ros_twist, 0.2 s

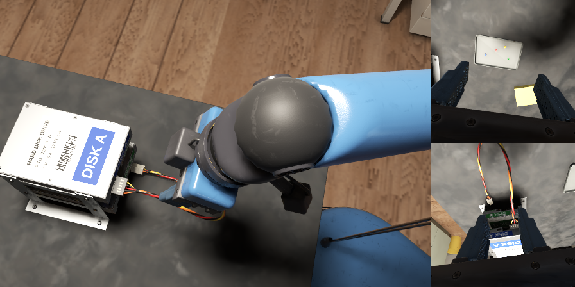R 510 -32 149, 40 -1 -92, 1 100 -1, 42. L 557 194 161, 0 0 -100, 0 100 0, 94. Camera 455 127 665, 4 -38 -92, -97 -22 5

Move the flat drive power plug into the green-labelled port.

right_twist: {linear: {x: 0.081, y: 0.058, z: -0.054}, angular: {x: 0.00, y: -0.33, z: 0.00}}
right_gripper: {position: 0.042}
left_twist: {linear: {x: 0.000, y: 0.000, z: 0.000}, angular: {x: 0.00, y: 0.00, z: 0.00}}
left_gripper: {position: 0.094}
